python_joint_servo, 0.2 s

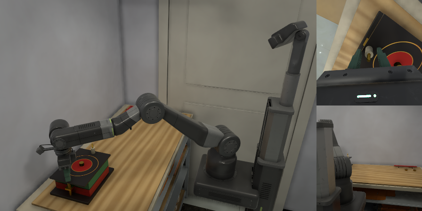R joints -37 65 29 0 86 1, 681 379 136, 0 0 -100, 59 -81 0, 39. Torso joints 447. Base. Camera 36 1104 896, 28 -86 -43, -95 -31 0
arm.servo_j([-0.637, 1.127, 0.515, 0.000, 1.497, 0.010])
arm.gripper.move(0.039)
torso.move(0.447)
base.move(0.000, 0.000, 0.000)

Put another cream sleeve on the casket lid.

arm.gripper.move(0.044)
